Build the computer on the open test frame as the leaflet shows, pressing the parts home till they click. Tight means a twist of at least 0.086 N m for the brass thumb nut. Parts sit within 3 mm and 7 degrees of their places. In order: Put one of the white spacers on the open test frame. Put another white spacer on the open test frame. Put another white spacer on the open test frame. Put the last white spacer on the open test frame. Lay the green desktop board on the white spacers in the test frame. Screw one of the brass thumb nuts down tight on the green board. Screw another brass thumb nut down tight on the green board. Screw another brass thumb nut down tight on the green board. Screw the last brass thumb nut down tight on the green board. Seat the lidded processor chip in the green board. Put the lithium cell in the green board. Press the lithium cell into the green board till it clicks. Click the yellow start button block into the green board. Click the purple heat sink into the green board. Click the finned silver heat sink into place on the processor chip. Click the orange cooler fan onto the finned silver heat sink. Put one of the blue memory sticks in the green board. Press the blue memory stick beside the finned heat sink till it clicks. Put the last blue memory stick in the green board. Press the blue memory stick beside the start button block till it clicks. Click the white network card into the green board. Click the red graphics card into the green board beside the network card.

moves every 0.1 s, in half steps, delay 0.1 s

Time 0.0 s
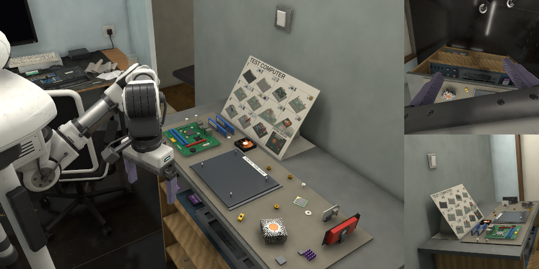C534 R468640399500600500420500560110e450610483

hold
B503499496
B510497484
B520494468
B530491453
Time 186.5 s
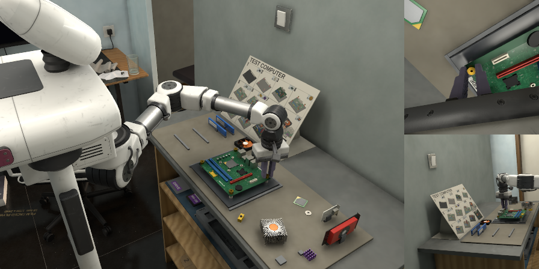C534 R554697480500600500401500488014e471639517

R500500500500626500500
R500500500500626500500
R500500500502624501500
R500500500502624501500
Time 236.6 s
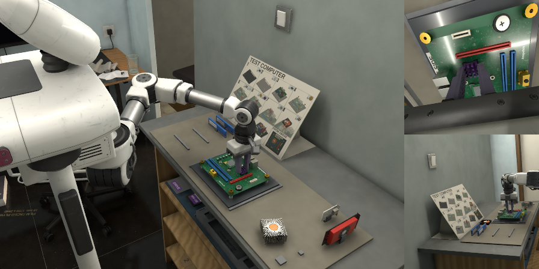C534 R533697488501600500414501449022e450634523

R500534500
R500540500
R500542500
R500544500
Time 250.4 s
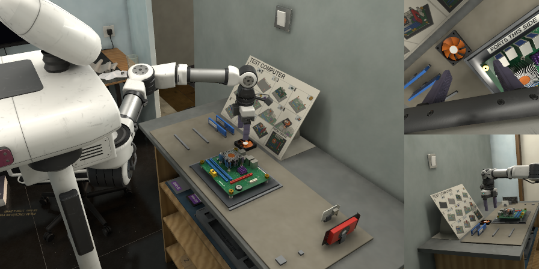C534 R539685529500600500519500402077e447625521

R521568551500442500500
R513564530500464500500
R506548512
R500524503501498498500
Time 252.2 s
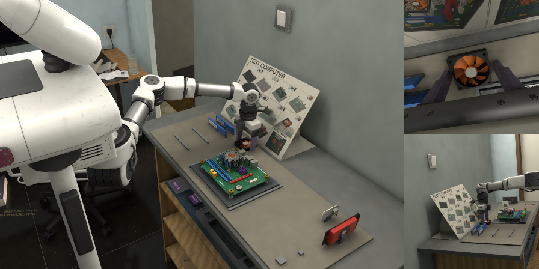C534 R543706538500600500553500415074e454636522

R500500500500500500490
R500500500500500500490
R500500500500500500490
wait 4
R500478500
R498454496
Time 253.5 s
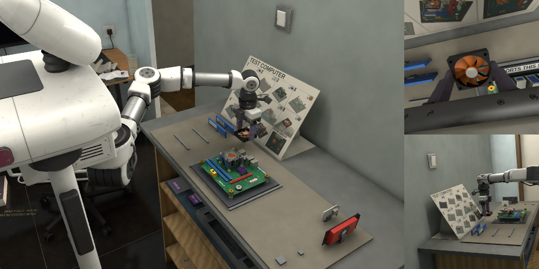C534 R541689534500600500553500415064e452628521

R453458396500502500500
R449484388e449490501
R450502391499502502500e458516509
R454512402e470516507
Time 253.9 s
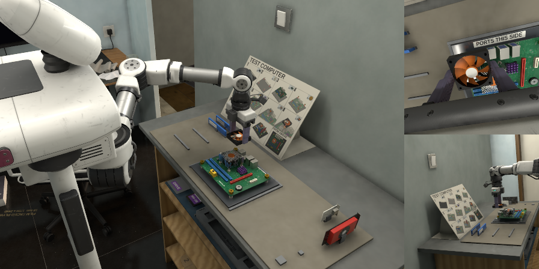C534 R531681512501600501552500414064e441620520

R467518427
R479520454
R493514480
R498508493
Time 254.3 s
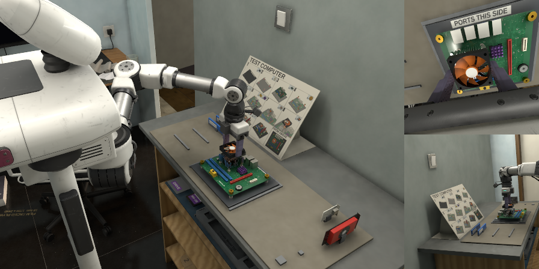C534 R525685499500600500551500414064e437622521

R500502500500502500500
R500500500
hold
hold
R500504500498500499500
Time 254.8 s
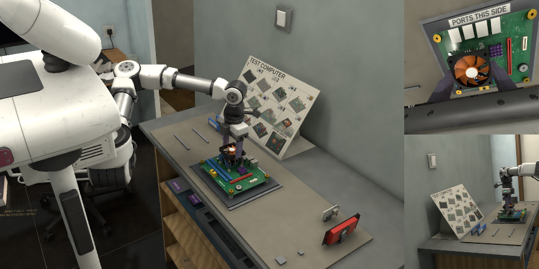C534 R525685499500600500551500414064e437622521

R500510500
R500512500497500500500
R500510500
R500508500
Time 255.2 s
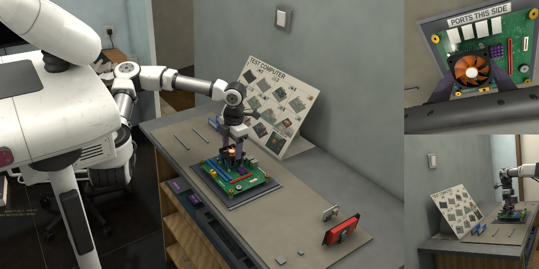C534 R525687499500600499551499414064e437623521

R500508500
hold
hold
R500500500
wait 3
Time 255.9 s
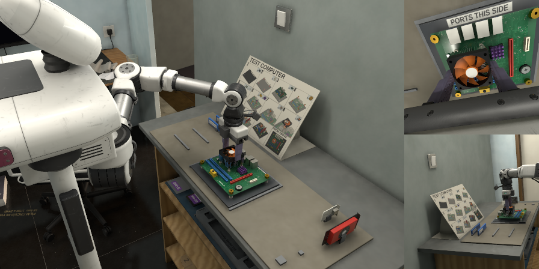C534 R525688499500600499551499414064e437624521

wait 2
R500502500
R500506500
R500512500
R500516500
R500520500
R500524500
R500528500
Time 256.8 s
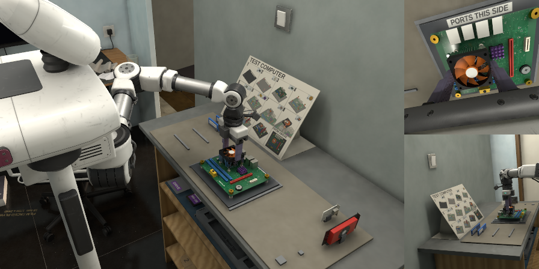C534 R525688499500600499551499414064e437624522

R501532498
R501536498
R502502501
hold
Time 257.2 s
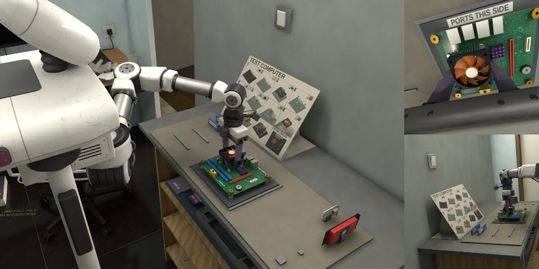C534 R525688499500600500551499414064e437624522

hold
hold
hold
hold
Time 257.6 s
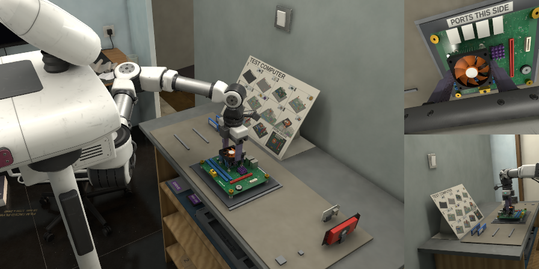C534 R525688499500600499551499414064e437624521

R500500500500500500500
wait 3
R502500501500500500510
R502500501500500500507
hold
R500502500
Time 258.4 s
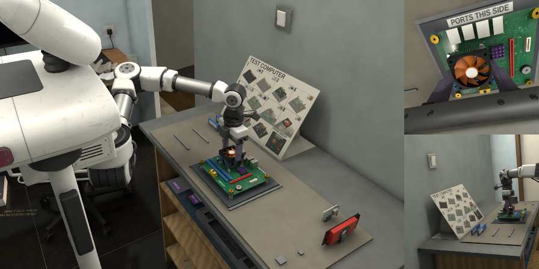C534 R525688499500600499551499414073e437624521

hold
hold
hold
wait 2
R500480500
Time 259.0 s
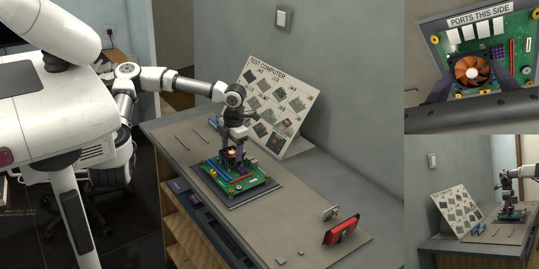C534 R525688499500600499551499414071e437624521

R500460500
R500446510500506500500
R499446527500516500500
R500464563500538500500
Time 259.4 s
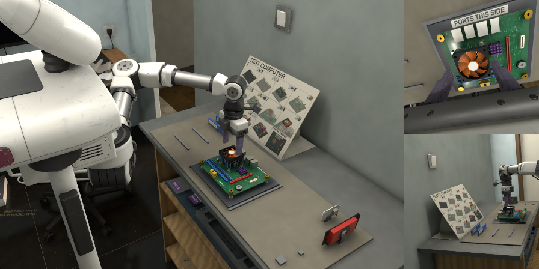C534 R525680501500600500548500412071e436621521

R499484600500562500460
R496498620499574502460
R496500625499576502460
R498502624500576500460
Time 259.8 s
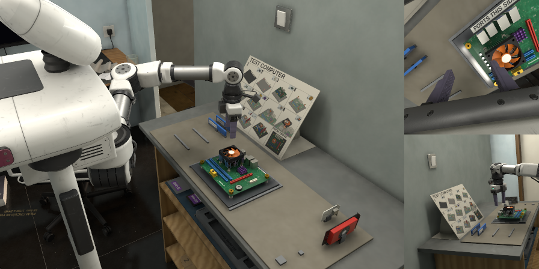C534 R524676521500600499506499400060e434625522

R500502626501578498465
R498508624503578500500
R498512624503576500500
R498524622502574501500
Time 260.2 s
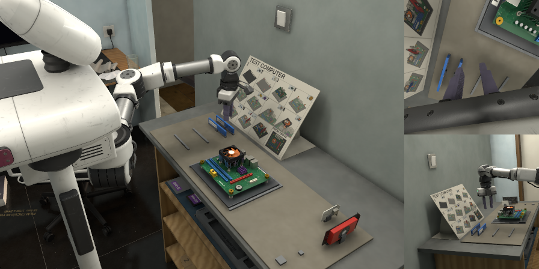C534 R524677547500600499453499412022e437631523

R500538616502572501500
R500558596501560498500
R501568571501546498500
R499562542503526500500
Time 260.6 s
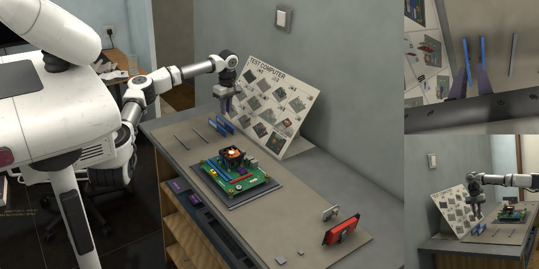C534 R524686569500600499419499442018e446637524

R501546518503512500500
R502524504
hold
hold
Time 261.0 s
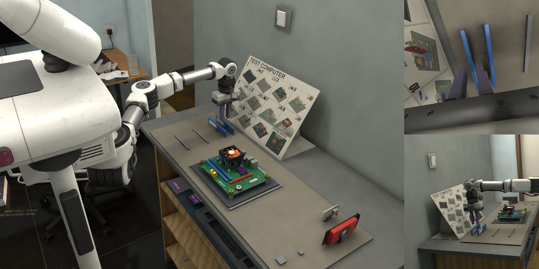C534 R524694573500600500414500449018e448642524

hold
R499512502
R499524502
R499528502
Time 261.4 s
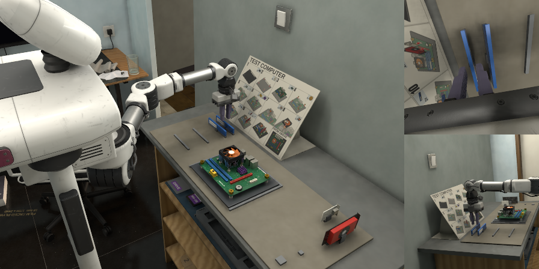C534 R524696573500600500414500449018e448642524

R502522501
hold
hold
R500500500
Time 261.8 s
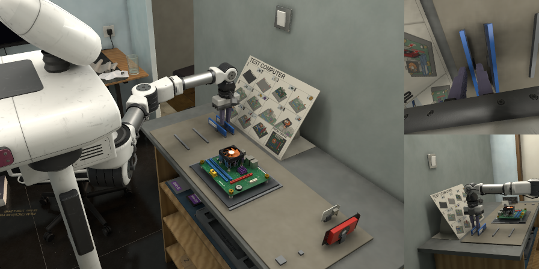C534 R524700573500600500414500449018e448644524

R500500500500500500482
hold
hold
hold
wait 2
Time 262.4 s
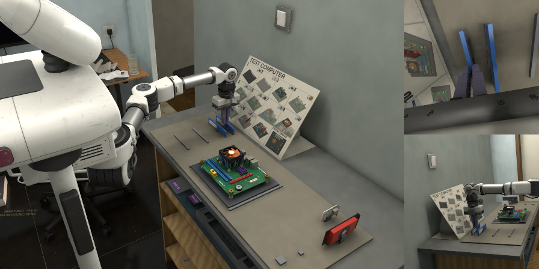C534 R524700573500600500414500449005e448644524

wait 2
R500484500
R500466500
R500458500
R500464500
R500480500
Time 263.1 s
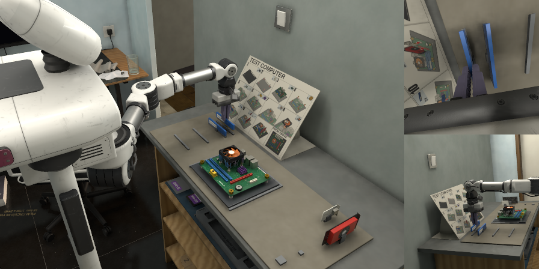C534 R524694573500600500414500449005e448642524

hold
hold
R500482497
R499460492
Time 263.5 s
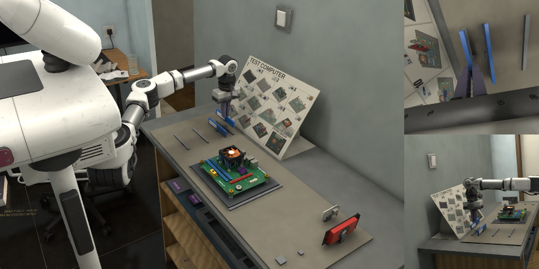C534 R524692573500600500414500449005e448640524

R496440469
R494434442
R491440416
R489454396
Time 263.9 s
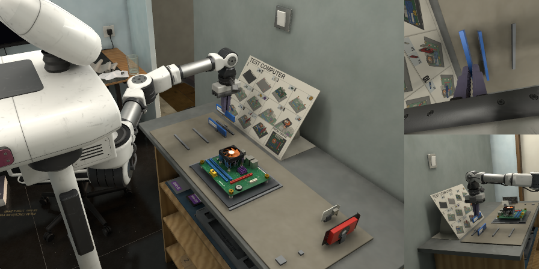C534 R523681567500600501414500449005e444635524

R487470385
R485482381
R486492379
R486496379
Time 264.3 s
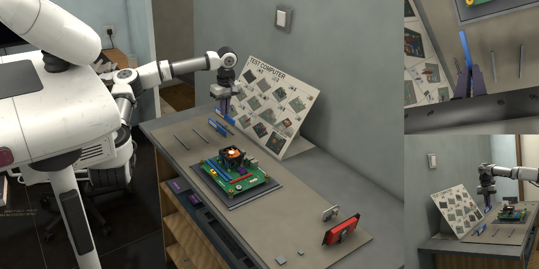C534 R521674544500600501414501449005e433630523

R488500378
R488502378
R486506379e493502500
R486508379
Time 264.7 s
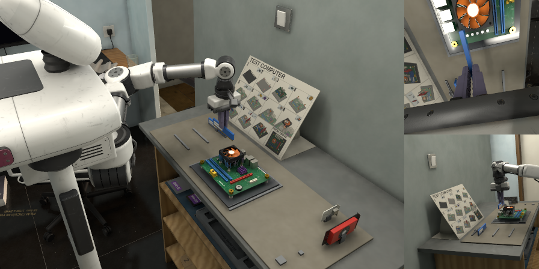C534 R518673519500600501414500449005e428628522

R488516383
R490526392
R493546427
R497564468
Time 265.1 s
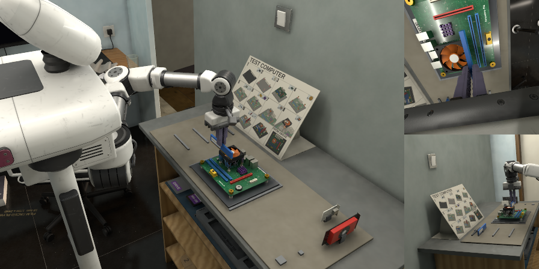C534 R515677495500600501414500449005e429628522

R502562491
R501546498
R500522500
hold
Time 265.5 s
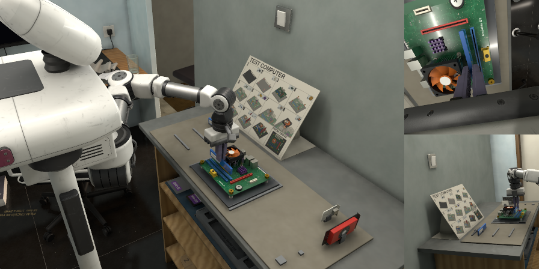C534 R514688491500600500414500449005e430632523

R500500500
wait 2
R502504501501500496500
R503508502503502492500
R500510503502500494500
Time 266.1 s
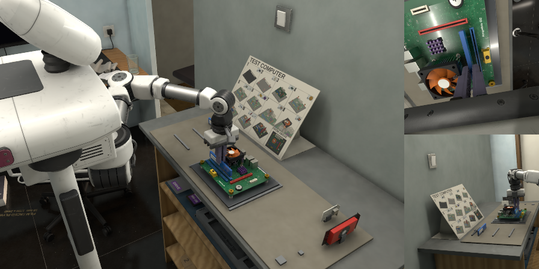C534 R514690491501600500414501449005e429633523

R499510502
R500510500
R501510498
hold
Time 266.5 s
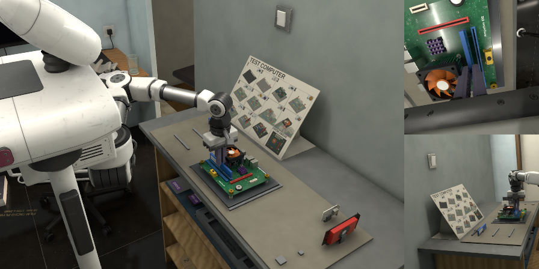C534 R514692491503600501414504449005e428635524

hold
hold
R500500500500500500500
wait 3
R500500500500500500510
R500500500500500500504
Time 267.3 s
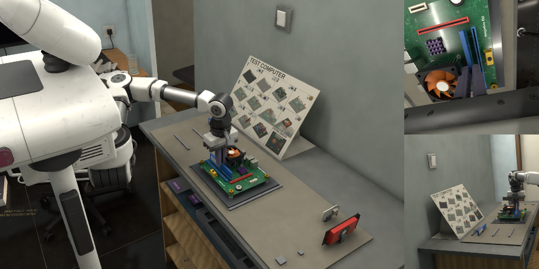C534 R515692491503600501414503449005e428634524

hold
R500496500
R501494498498502499500
R501490498
R500492500500500500500
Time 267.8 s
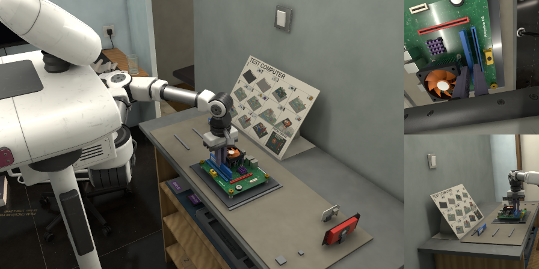C534 R515691491503600501414503450009e428634524

R500494500499500504500
R502498501498500506500
hold
R500500500500500503500
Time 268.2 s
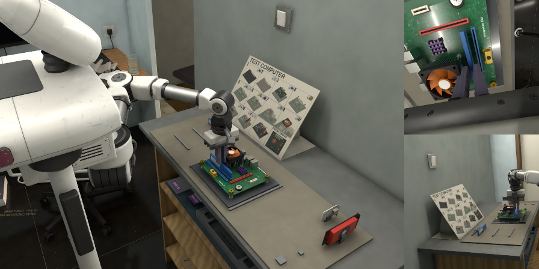C534 R515690491501600500414501450009e429634524

R498500499502500501491
R500500500500500500500
hold
hold
